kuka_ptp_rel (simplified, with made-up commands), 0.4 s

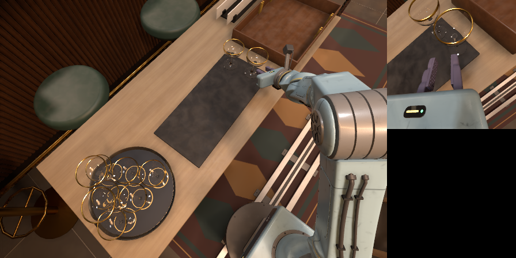R joints 31 39 -27 108 120 45 34, 516 -459 131, 75 -43 -51, -50 -87 -1, 28. Torso joints 493. Base. Camera 393 73 731, 28 -25 -93, -76 -65 -5

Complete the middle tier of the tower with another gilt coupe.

PTP_REL {A1 1.85, A2 10.30, A3 0.47, A4 -6.37, A5 3.68, A6 4.69, A7 -3.57}
